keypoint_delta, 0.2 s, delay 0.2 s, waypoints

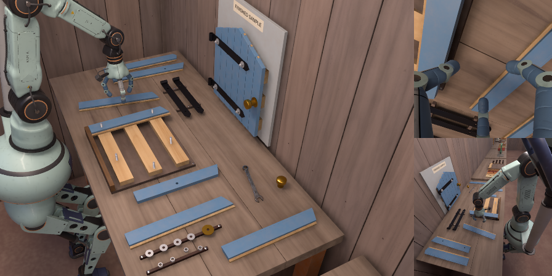R -334 972 1405, 3 100 -5, -37 6 93, 75, tips 0 -46 147, 39 23 147, -39 23 146. Base. Camera 1070, 1 65 76, 100 -2 0

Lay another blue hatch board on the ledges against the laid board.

R468525583490498490504500505t500501500i499500500m499500500 B500500500
